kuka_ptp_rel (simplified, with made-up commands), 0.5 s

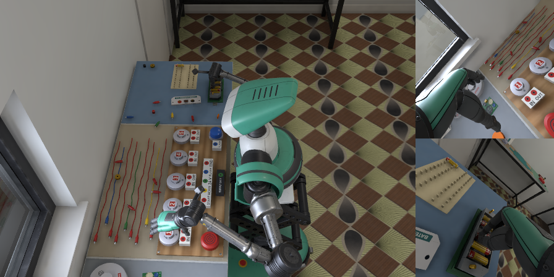R joints -30 42 56 129 25 -107 72, 257 -587 52, 1 0 -100, 0 -100 0, 0, tips 15 40 125, 17 51 125, 6 44 69, -10 41 61, -21 40 56. L joints 101 110 -61 128 105 -78 7, 358 377 245, 0 0 -100, -97 26 0, 96, tips 15 12 123, 21 -106 124, 4 -106 125, -13 -107 122, -28 -104 102. Torso joints 219. Base. Camera 144 1052 1563, 6 -64 -77, -100 -6 -4

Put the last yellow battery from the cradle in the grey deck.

R: PTP_REL {A1 2.58, A2 4.37, A3 5.92, A4 0.92, A5 4.40, A6 -7.52, A7 -2.58}
R: GRIP(9.3)
R: SET_thumb({thumb_x -0.7, thumb_y -20.6, thumb_z 2.5})
R: SET_index({index_x -3.4, index_y 22.3, index_z 3.4})
R: SET_middle({middle_x 0.0, middle_y -0.5, middle_z 5.1})
R: SET_ring({ring_x -0.3, ring_y -0.2, ring_z 4.2})
R: SET_little({little_x -0.4, little_y 0.1, little_z 2.9})
L: PTP_REL {A1 0.04, A2 0.28, A3 -0.17, A4 -0.04, A5 0.13, A6 0.14, A7 -0.30}
